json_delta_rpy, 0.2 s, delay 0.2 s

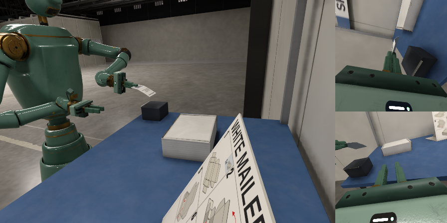R 406 -177 114, 99 -10 -8, -10 -100 -1, 22. L 536 -16 189, 96 -20 -18, -18 4 -98, 0. Base. Camera 893 -949 377, -19 93 -33, 98 18 -6

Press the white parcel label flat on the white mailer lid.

{"left": {"position": {"x": 0.0, "y": -0.4, "z": -0.1}}, "base": {"forward": 9.1, "left": -10.0, "turn_left": 0.1}}
